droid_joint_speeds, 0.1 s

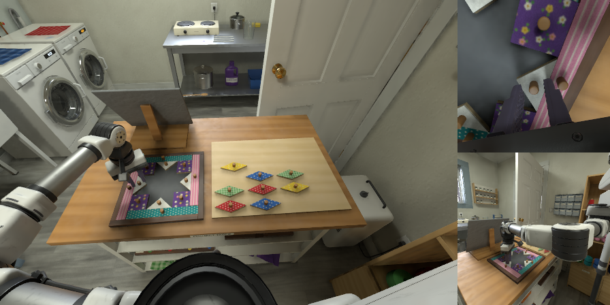R joints -72 88 95 101 93 85 132, 714 186 858, 0 1 -100, -32 95 1, 26. Torso joints 648. Base. Camera 246 -22 1438, 65 -19 -74, -28 -96 0

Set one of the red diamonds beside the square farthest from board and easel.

[-0.01, 0.09, -0.10, 0.19, -0.10, 0.08, -0.18, 0.76, 0.000, 0.000, 0.000, 0.00]
